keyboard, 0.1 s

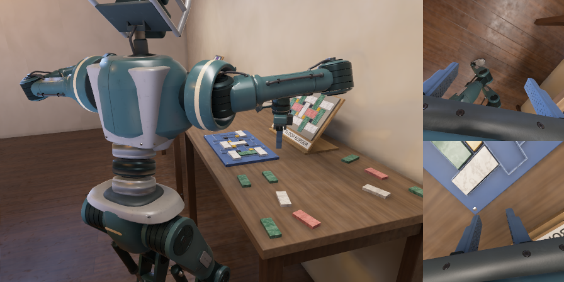R 250 431 1080, 1 100 1, 22 -1 98, 41. L -420 333 1281, 0 100 0, 86 0 50, 110. Base. Camera 485, -1 36 93, 100 3 0

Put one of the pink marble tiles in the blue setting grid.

R> d21 s13 e4
